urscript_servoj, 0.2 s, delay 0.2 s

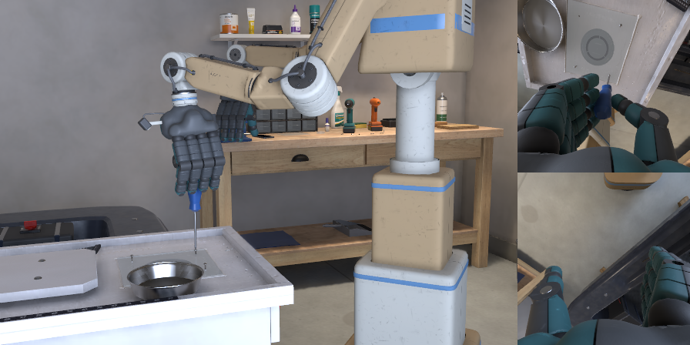R joints 51 12 46 14 -95 -84, 662 -241 236, 0 0 -100, 0 100 0, 156, tips 0 -96 181, 43 93 184, 14 93 184, -14 93 184, -43 93 184. L joints 12 29 92 29 -108 153, 431 403 182, -9 1 -100, 85 -52 -9, 19, tips 0 26 178, 43 -19 184, 14 -19 184, -14 -19 184, -43 -19 184. Torso joints 736. Camera -326 1503 415, 46 -87 -16, -88 -47 -2
servoj([0.8835, 0.2046, 0.8015, 0.2376, -1.6593, -1.4732]) # right
rq_move(0) # right
set_thumb([0.000, -0.096, 0.181]) # right
set_index([0.043, 0.093, 0.184]) # right
set_middle([0.014, 0.093, 0.184]) # right
set_ring([-0.014, 0.093, 0.184]) # right
set_little([-0.043, 0.093, 0.184]) # right
servoj([0.2012, 0.5063, 1.6125, 0.5095, -1.8881, 2.6710]) # left
rq_move(223) # left
set_thumb([0.000, 0.026, 0.178]) # left
set_index([0.043, -0.019, 0.184]) # left
set_middle([0.014, -0.019, 0.184]) # left
set_ring([-0.014, -0.019, 0.184]) # left
set_little([-0.043, -0.019, 0.184]) # left
set_torso([0.736])

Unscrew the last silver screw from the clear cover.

servoj([0.8797, 0.2048, 0.8089, 0.2375, -1.6626, -1.4725]) # right
servoj([0.1769, 0.4738, 1.6634, 0.4109, -1.8627, 1.7983]) # left
rq_move(248) # left
set_thumb([0.000, 0.006, 0.171]) # left
set_index([0.043, -0.009, 0.180]) # left
set_middle([0.014, -0.009, 0.180]) # left
set_ring([-0.014, -0.009, 0.180]) # left
set_little([-0.043, -0.009, 0.180]) # left
